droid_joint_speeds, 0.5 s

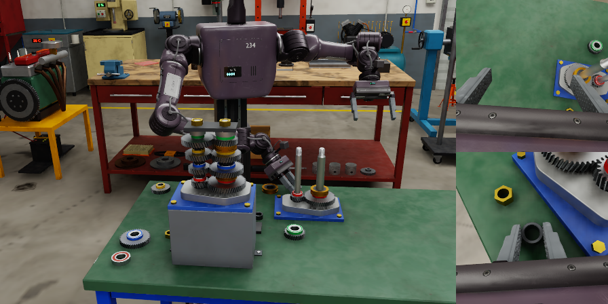R joints 50 18 -110 101 7 -51 -110, 375 144 18, 53 50 -68, 70 -72 1, 29. L joints 135 105 -121 128 -66 -9 -80, 472 370 299, 65 -14 -74, -21 -98 0, 110. Torso joints 778. Base. Camera 1747 -346 719, -92 16 -36, 18 98 -2

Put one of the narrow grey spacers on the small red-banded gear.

[0.08, 0.12, 0.10, 0.16, -0.25, 0.12, 0.02, 1.00, 0.02, -0.05, 0.07, 0.03, -0.04, 0.17, -0.06, 0.00, 0.000, 0.000, 0.000, 0.000]
